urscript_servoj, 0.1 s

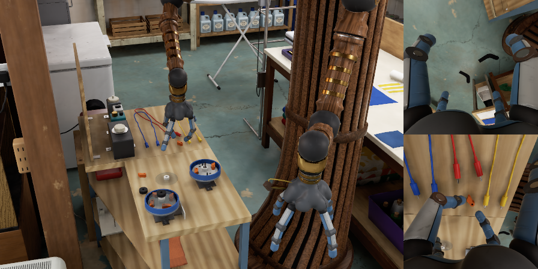R joints 65 75 -138 113 52 -56 -53, 451 -330 45, 0 0 -100, -49 87 0, 40, tips 0 -30 179, 146 0 158, 0 30 179, -146 0 158. L joints 17 21 18 95 -7 -116 53, 586 541 178, 0 0 -100, 0 -100 0, 195, tips 0 110 179, 110 0 179, 0 -110 179, -110 0 179. Torso joints 596. Base. Camera 1429 1243 1089, -50 -72 -49, -82 58 -1
servoj([1.1378, 1.3162, -2.4001, 1.9658, 0.9094, -0.9751, -0.9301]) # right
rq_move(203) # right
set_thumb([0.000, -0.030, 0.179]) # right
set_index([0.146, 0.000, 0.158]) # right
set_middle([0.000, 0.030, 0.179]) # right
set_ring([-0.146, 0.000, 0.158]) # right
servoj([0.3006, 0.3719, 0.3088, 1.6644, -0.1209, -2.0173, 0.9288]) # left
rq_move(0) # left
set_thumb([0.000, 0.110, 0.179]) # left
set_index([0.110, 0.000, 0.179]) # left
set_middle([0.000, -0.110, 0.179]) # left
set_ring([-0.110, 0.000, 0.179]) # left
set_torso([0.596])
set_base([0.000, 0.000, 0.0000])

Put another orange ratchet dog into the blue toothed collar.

servoj([1.1339, 1.3156, -2.4020, 1.9621, 0.9101, -0.9718, -0.9372]) # right
rq_move(202) # right
set_base([0.000, 0.000, -0.0003])
